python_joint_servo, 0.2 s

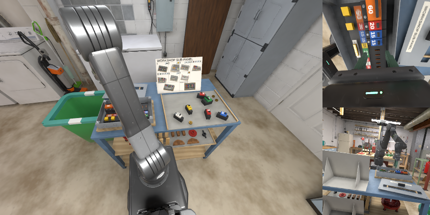R joints -27 33 88 0 59 120, 514 156 140, 0 0 -100, 100 -5 0, 53. Torso joints 457. Camera -91 -13 667, 66 -12 -74, -18 -98 0
arm.servo_j([-0.466, 0.579, 1.541, 0.000, 1.021, 2.087])
arm.gripper.move(0.053)
torso.move(0.457)

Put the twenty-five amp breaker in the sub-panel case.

arm.servo_j([-0.371, 0.534, 1.614, -0.001, 0.994, 1.975])
